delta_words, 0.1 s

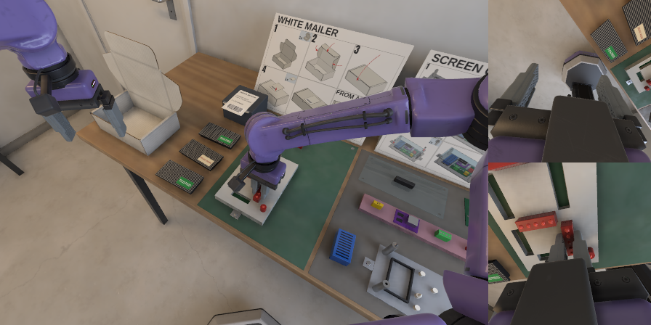R 43 536 326, 0 100 0, 85 0 -53, 15. L -309 347 355, 0 100 0, 99 0 12, 94. Base. Camera 1395, 0 79 62, 100 0 0

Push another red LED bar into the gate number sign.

R down 6 tipaway 0 close 15 B500500500
